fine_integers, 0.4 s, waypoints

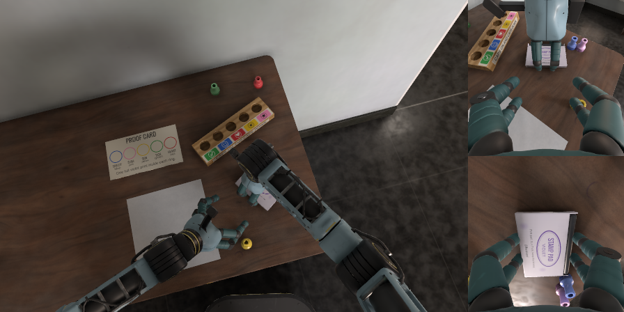R 483 -26 18, 3 -3 -100, 73 -69 4, 73, tips 19 -43 131, 19 46 131, -19 46 131, -19 -44 131. L 390 62 79, 51 -49 -71, -69 -72 0, 79, tips 19 48 131, 19 -48 131, -19 -48 131, -19 47 131. Base. Camera 197 -16 998, 36 5 -93, -3 -100 -7
48311,-2584,1765,28528,12265,275,7335,1858,-4342,13085,1857,4613,13126,-1857,4601,13119,-1857,-4362,13118,39034,6206,7917,24708,-9910,10252,7907,1857,4770,13129,1857,-4756,13106,-1857,-4757,13106,-1857,4732,13079,0,0,0

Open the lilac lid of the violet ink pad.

48358,-2640,2038,29036,12489,-91,5835,1858,-794,12326,1857,-1047,11226,-1857,-979,11312,-1857,980,11302,39031,6200,7921,24708,-9911,10253,7924,1857,4794,13126,1857,-4759,13077,-1857,-4760,13077,-1857,4771,13075,2,-3,1
